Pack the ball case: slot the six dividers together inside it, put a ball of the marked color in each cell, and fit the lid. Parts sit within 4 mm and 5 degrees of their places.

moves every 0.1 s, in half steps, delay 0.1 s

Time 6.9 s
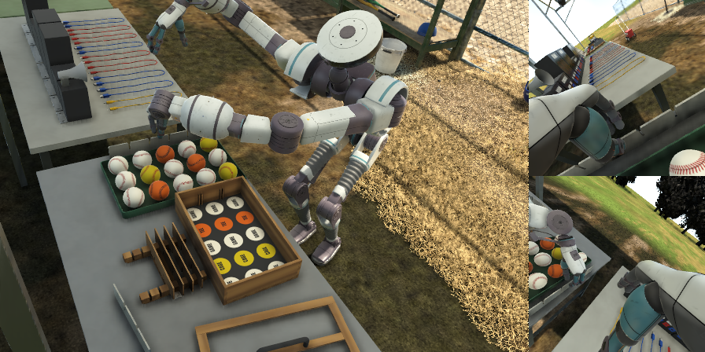C541 R425715683500600500425500434119t521486652i530630654m506630655e489714791 L421781625496600507549508413018t521461653i534423654m509423654e542735576

L500536500e505514496
L501532498
L501530498
L500518500
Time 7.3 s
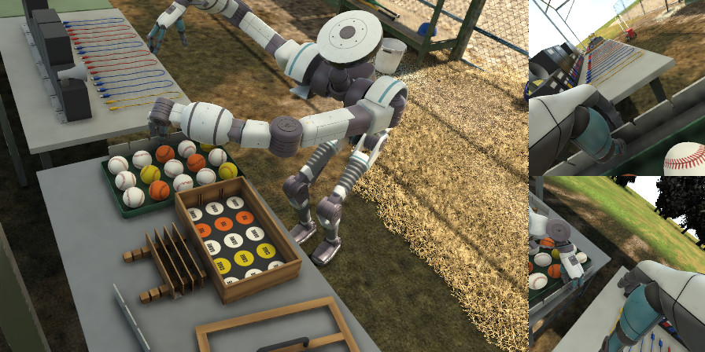C541 R426715683500600500425500434119t521486652i530630654m506630655e489714791 L421788624496600507549508413018t521461653i534423654m509422654e542738575

hold
hold
Lt500497500i500503500m500503500
Lt500496500i500505500m500505500
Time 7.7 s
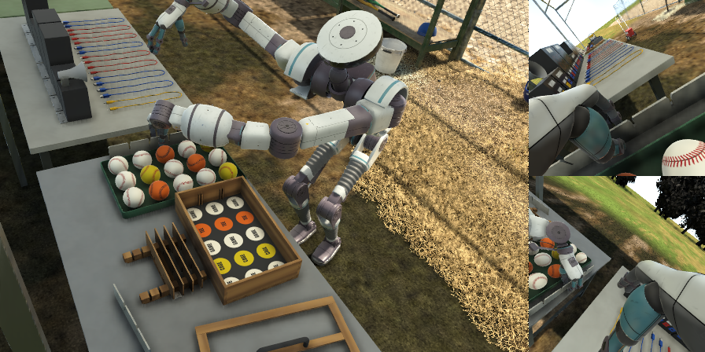C541 R426715683500600500425500434119t521486652i530630654m506630655e489714791 L421789625496600507549509413017t521461653i534423655m509423654e542739575

Lt500496500
Lt500496500i500505500m500505500
Lt500497500i500505500m500505500
Lt500497500i500505500m500505500
